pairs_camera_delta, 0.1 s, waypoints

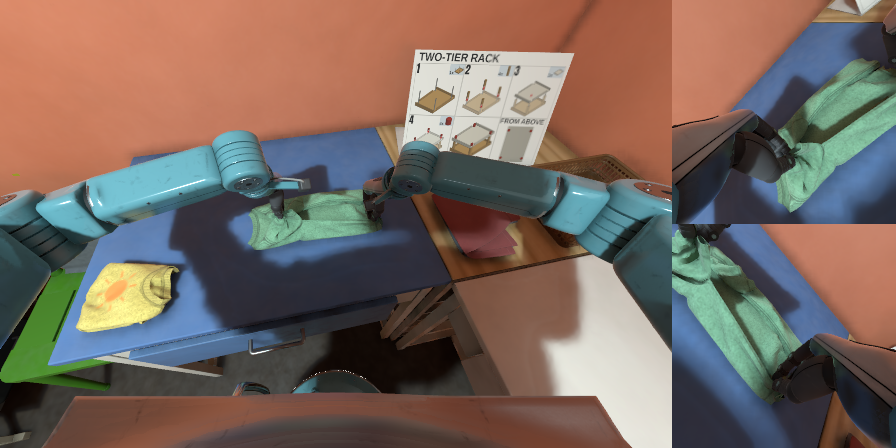R 96 -19 612, 6 71 71, -34 -65 68, 0, tips 17 45 123, 22 55 126, 3 50 124. L -130 -24 562, 3 71 70, 15 69 -71, 0, tips 16 -44 122, 18 -59 125, 4 -57 125. Base. Head 0 55. Camera 1314, 0 -57 -82

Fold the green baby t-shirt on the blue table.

R: position x=-2 y=-7 z=+14 rotation rx=-5.9 ry=+1.9 rz=-1.3 thumb thumb_x=+3 thumb_y=+26 thumb_z=-15 index index_x=-3 index_y=-23 index_z=-12 middle middle_x=+2 middle_y=-7 middle_z=-4 | L: position x=-8 y=-17 z=+39 rotation rx=-6.4 ry=+1.5 rz=+0.7 thumb thumb_x=+3 thumb_y=-25 thumb_z=-13 index index_x=+2 index_y=+22 index_z=-10 middle middle_x=+0 middle_y=+10 middle_z=-4 | base forward=+0 left=+0 turn_left=+0.0 | head pan=-0.8 tilt=-0.1
